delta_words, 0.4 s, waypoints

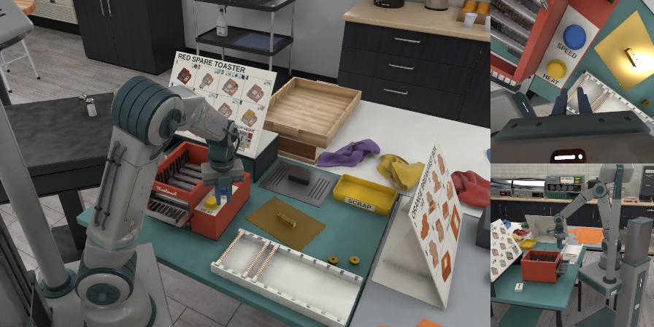R -60 752 884, 0 100 0, 98 0 19, 19. Base. Camera 913, 0 58 82, 100 0 0

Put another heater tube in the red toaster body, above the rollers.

R right 63 down 65 near 67 cw 26 B500500500
